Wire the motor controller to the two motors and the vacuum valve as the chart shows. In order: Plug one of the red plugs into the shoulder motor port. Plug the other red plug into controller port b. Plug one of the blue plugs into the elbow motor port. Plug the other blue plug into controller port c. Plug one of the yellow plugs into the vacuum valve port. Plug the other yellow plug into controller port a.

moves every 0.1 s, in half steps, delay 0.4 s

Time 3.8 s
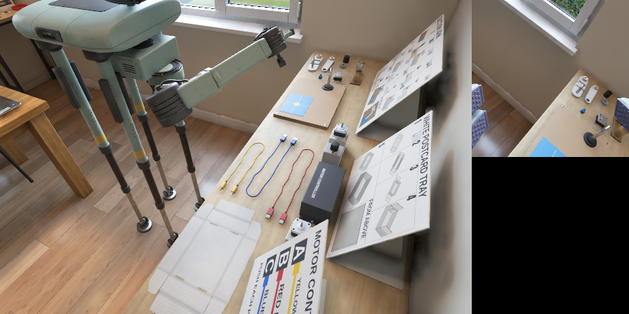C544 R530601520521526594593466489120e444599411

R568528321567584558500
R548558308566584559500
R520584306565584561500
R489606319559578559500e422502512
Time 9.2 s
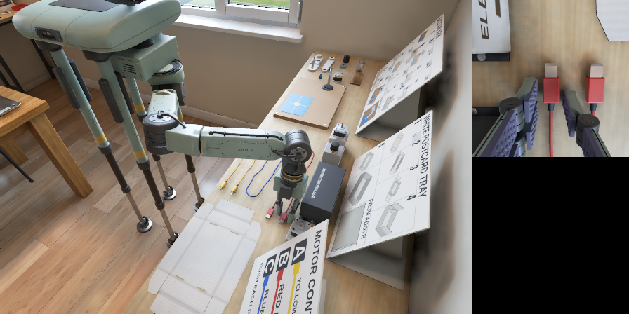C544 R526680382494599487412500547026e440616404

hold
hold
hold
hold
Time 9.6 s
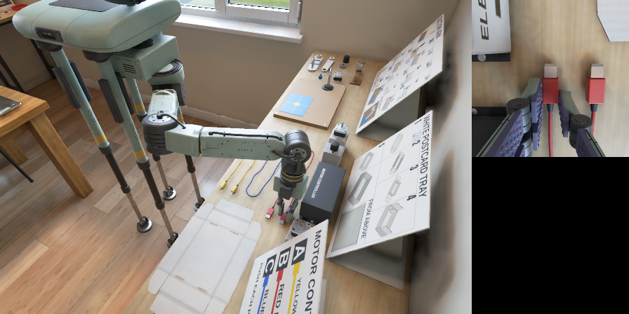C544 R526680382494599487412501547015e440616404

hold
R500478500
R499450502502496501500
R494424508500482500500
R487426520500470500500e478462507
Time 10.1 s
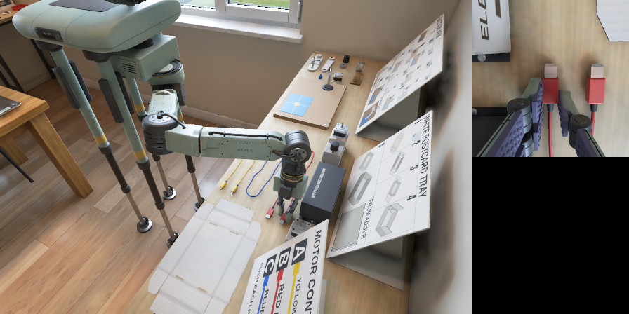C544 R526680382494599487412501547015e440616404

R487452544500462500500e472468505
R490486568502462501500
R505506583501462503500
R520508586502462501500
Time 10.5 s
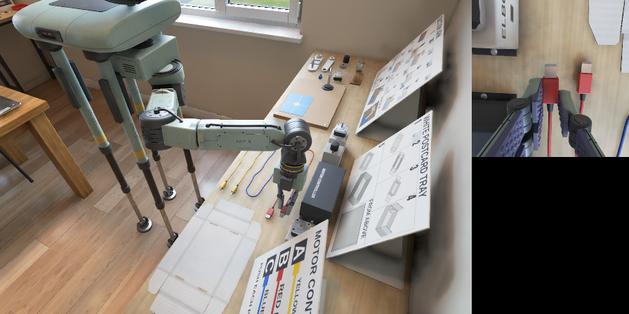C544 R525668384496599487407501536015e438611405

R531508583500460500500e522500503
R533508580500462500500e528498505
R536506582500462500500e533500505
R536506582503462499500e535504505
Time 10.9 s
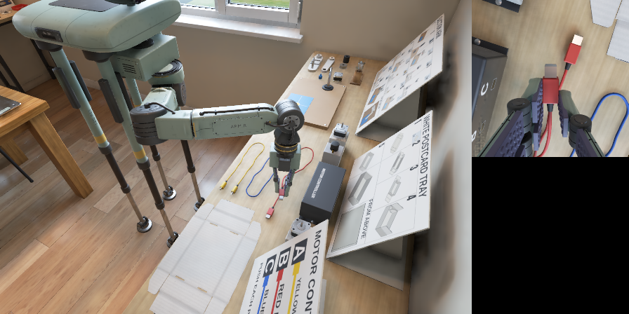C544 R525666400499599486400500509015e436609406

R537506581503460499500e540506505
R537508578500462500500e543506507
R541508578500462500500e549510509
R544508578500462500500e552508513
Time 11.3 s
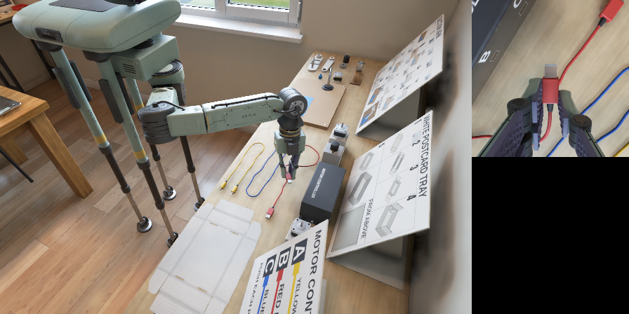C544 R532668417503599486402500481015e442609407

R546506575501462498500e555508515
R547508573501462498500e555508518
R551508571501462498500e559510520
R551508568500462500500e561512524
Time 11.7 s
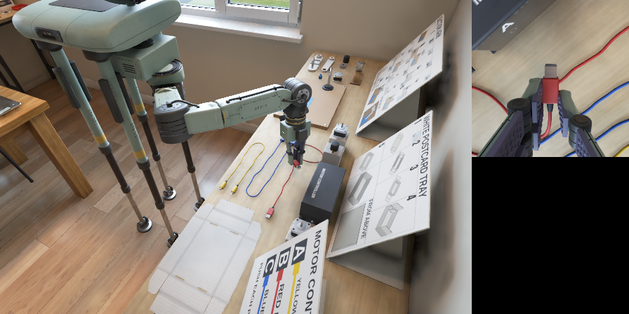C544 R541669433506599487411500455015e453610409

R552508569500460500500e561512527
R552508569500462500500e558510529
R551508568501464498500e556512531
R547508563501466498500e552512530
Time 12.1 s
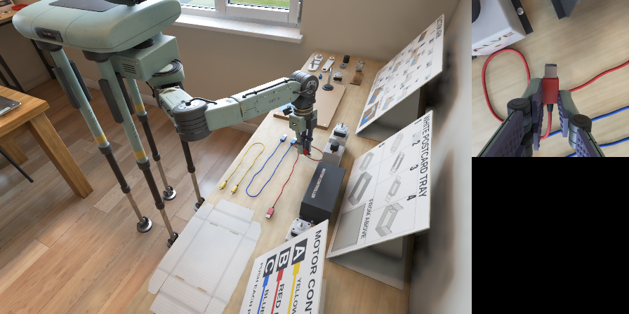C544 R551671448509599490426500432015e465612413

R537506552501472498500
R527502535500482500500
R514502519
hold
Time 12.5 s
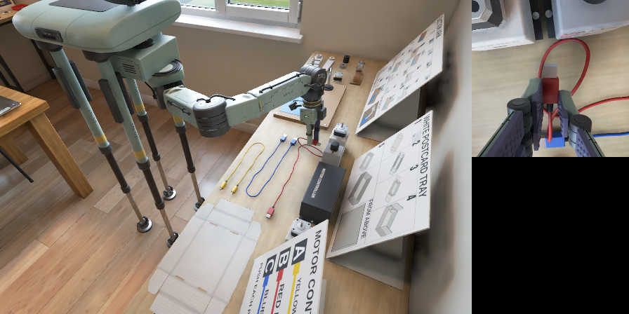C544 R562673462511599493447500415015e477615420

hold
hold
hold
R509500497
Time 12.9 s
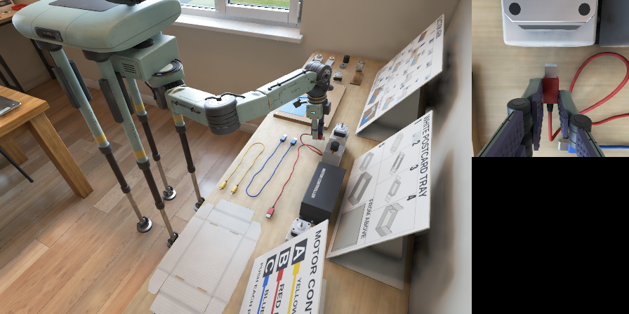C544 R565673467512599493454500411015e481616423

R518498491
R518500491
R516500491
R513500495
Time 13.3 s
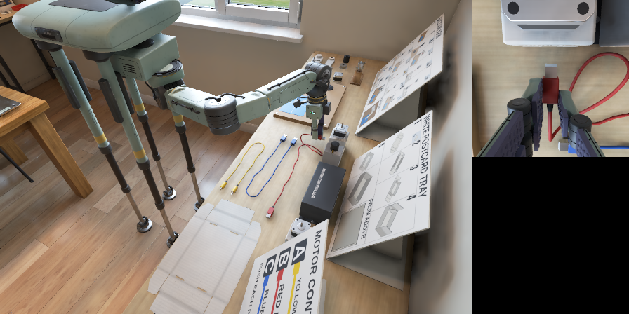C544 R566673466512599494454500411015e482616423

R512500493
R511500495499500497500
hold
hold
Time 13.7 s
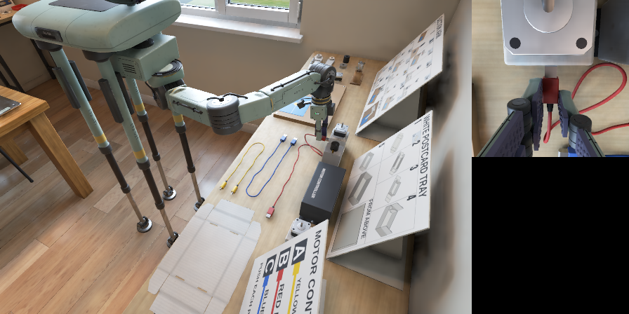C544 R569673465511599494454500411015e483617424

R501502498
R493502503
R483500508e487492491
R476498515e487488494
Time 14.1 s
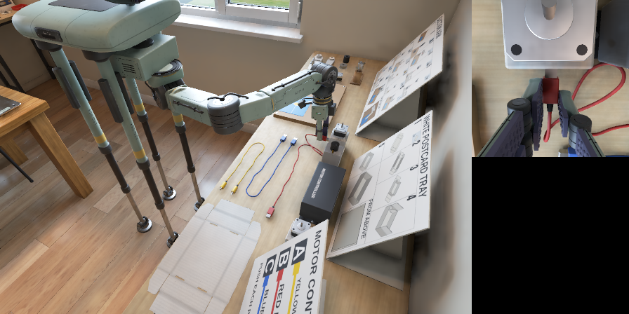C544 R569673465511599494453500411015e484617424

R481498511
hold
hold
hold
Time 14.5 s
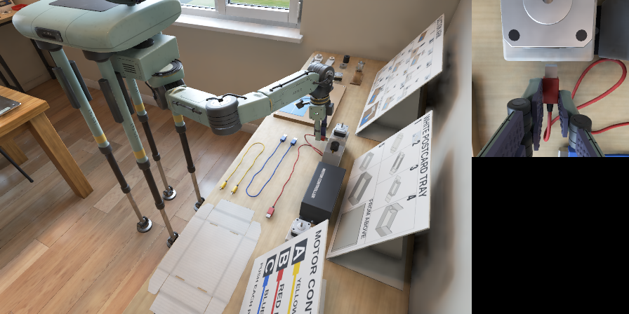C544 R566673466513599493454500411015e481615423

hold
hold
R508500496498498499500
R516500491
R518502491
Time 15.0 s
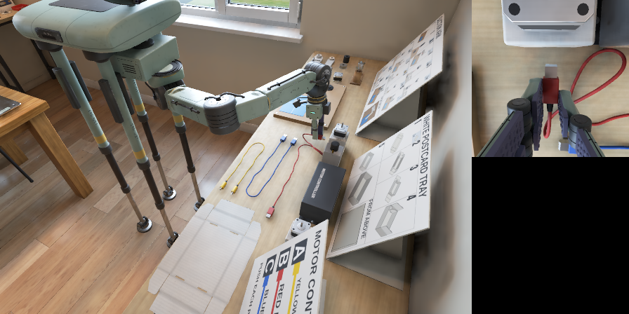C544 R565673467512599494454500411015e481615423

R514502493
R513500495499500497500
R512500493
R508500496
R505498496500500500500
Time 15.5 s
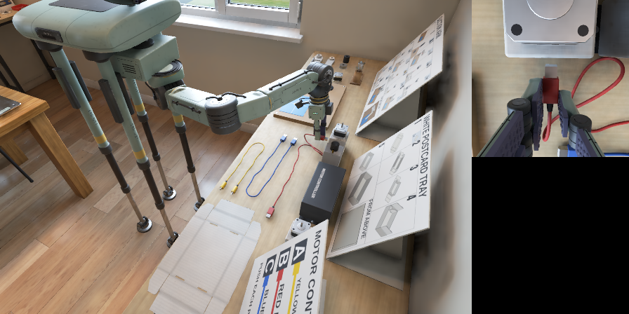C544 R568673465513599493454500411015e483616424

hold
R502500497
R502500497
R509500494
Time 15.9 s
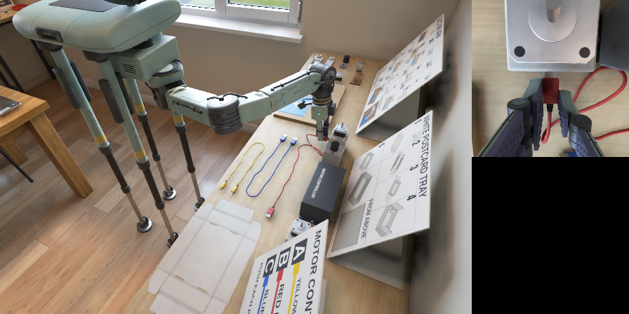C544 R570673465513599493455500411015e483617424

R517500490
R518500488
R518500488
hold
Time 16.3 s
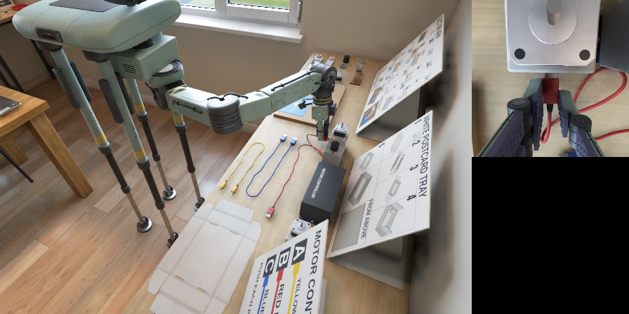C544 R570673464513599493455500411015e483617424

hold
R502500497
R497500501
R496500499
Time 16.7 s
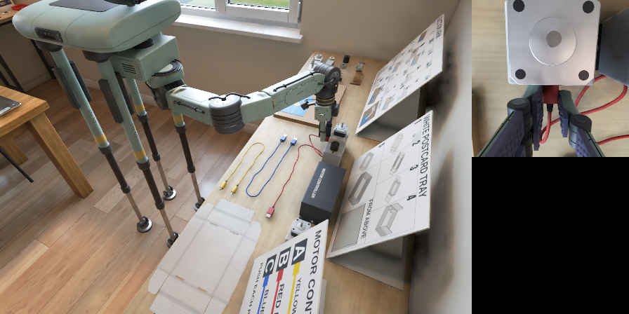C544 R572673463512599494455500411015e485617425

hold
hold
R497498501500500500511
hold
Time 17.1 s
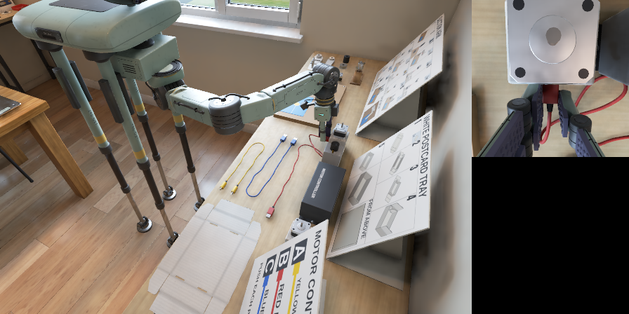C544 R572673463514599493455500411015e484617424

hold
R498500499
hold
hold
R496488502498502499500
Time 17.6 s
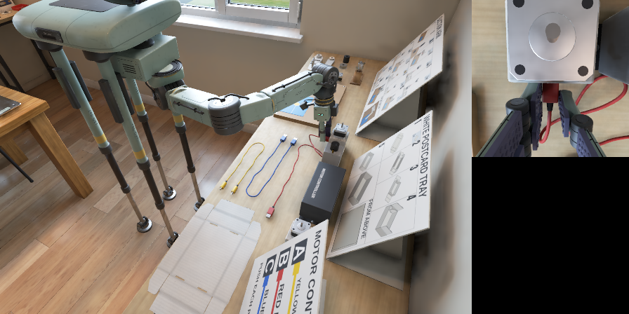C544 R571673464514599493455500411023e484617424

R489466505497506493500e488474497
R479450510494512484500e472462488
R467448516492516476500e458454484
R457460517491520470500
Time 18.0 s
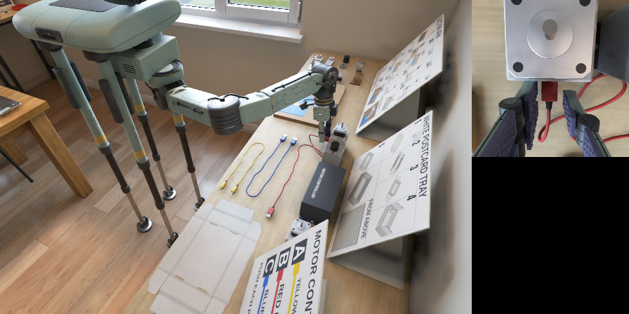C544 R571672464514599493455500411026e483617424

R447474507492522468500
R445486489492522468500e439506459
R449494468495520468500e433526452
R458496455497520469500
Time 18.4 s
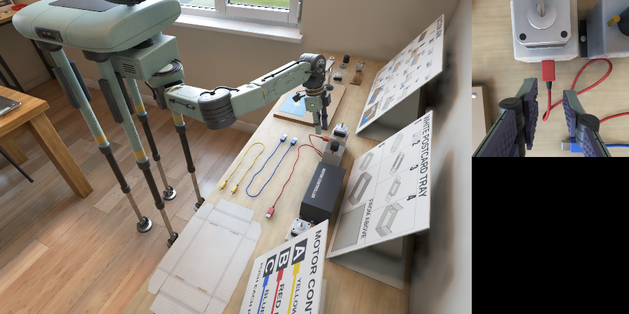C544 R565663466529595485445503416026e475608421

R461496447498522467500
R464498447500522468500
R465500445501522469500e425518471
R466498446504524469500e426522474
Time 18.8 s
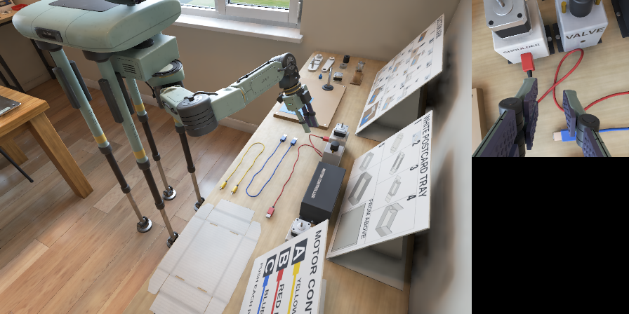C544 R554660461547585476435515425026e461610412

R468498444507524468500e425528479
R466498443512526472500
R466500443516526477500
R469498443520528482500
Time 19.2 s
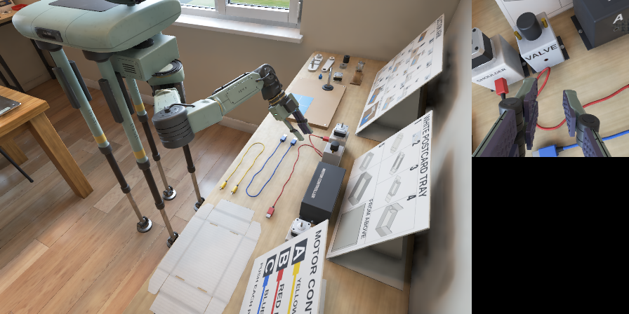C544 R547660450561572468429531437026e445614406

R470498444522528488500e444528494
R471498442526528498500e452518496
R470500441528528505500e458514498
R471502442528526509500e468510500
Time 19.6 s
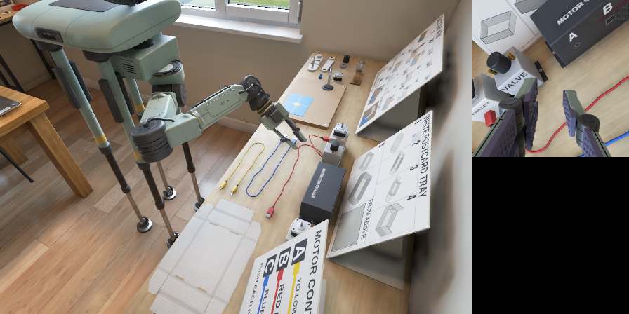C544 R540659438567565463426550455026e430623402

R471504442527526513500e476504500
R473504443525526517500e487496501
R473506443524524518500e496494502
R474508442524524521500e502492501
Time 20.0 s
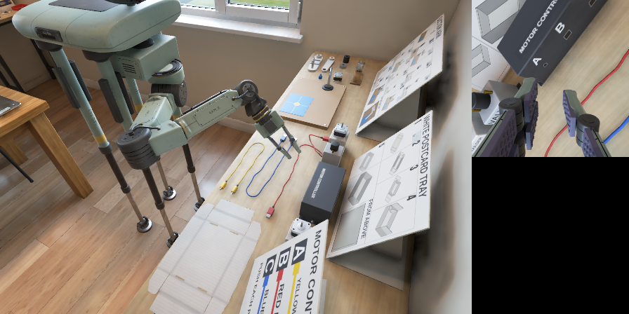C544 R534659426558573464419556481026e421626402

R474508442523524523500e509488501
R474508442519524525500e512484501
R471510442518524527500e517468504
R473510440518524527500e521466505
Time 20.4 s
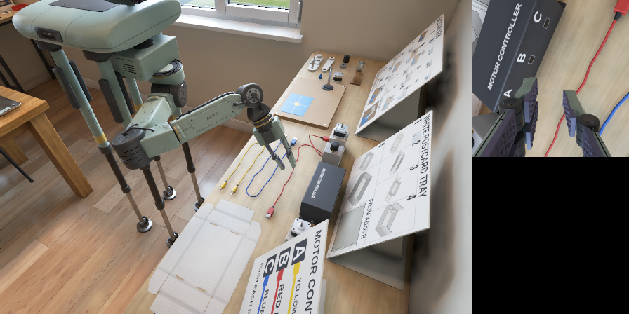C544 R528661414542585469411546506026e419626402

R474508442518524527500
R474508442515524527500
R476510443513522528500
R478510451510520524500
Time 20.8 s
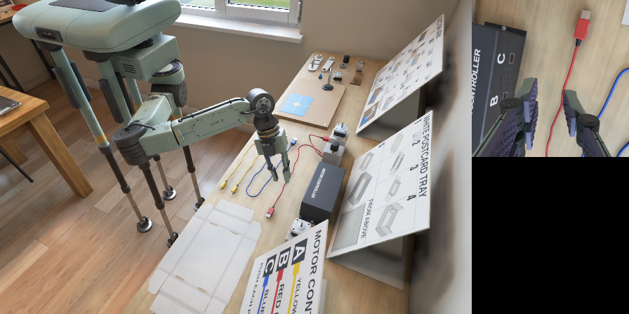C544 R522663401521595477407527526026e422621402

R482508462508514520500
R488504475504508512500
R496500488
hold
